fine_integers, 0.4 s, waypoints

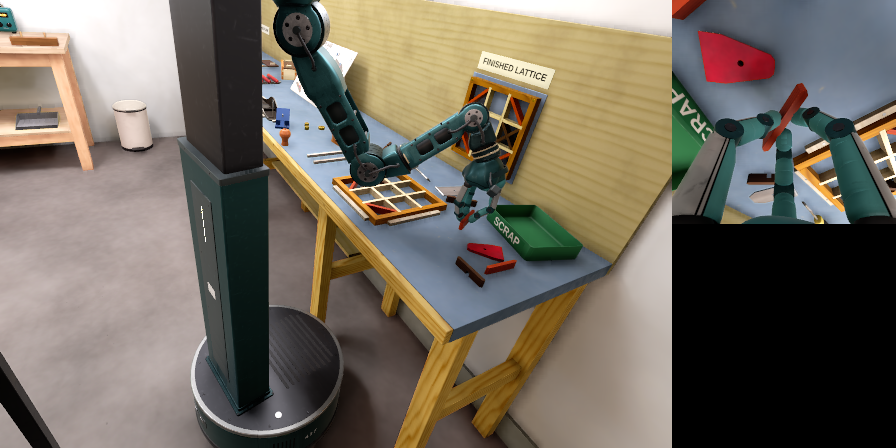R 375 -343 928, -2 5 -100, -25 97 5, 13, tips 0 -12 153, 14 8 155, -14 8 155. Base. Camera -420 -732 1393, 56 62 -55, 78 -62 10
37478,-34290,92781,4014,-31032,-776,1343,0,-1216,15349,1428,825,15479,-1419,820,15494,0,0,0

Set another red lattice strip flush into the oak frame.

39972,-23435,92523,7463,-30160,-1312,38,0,95,14731,273,179,14903,-195,163,14858,0,0,-1
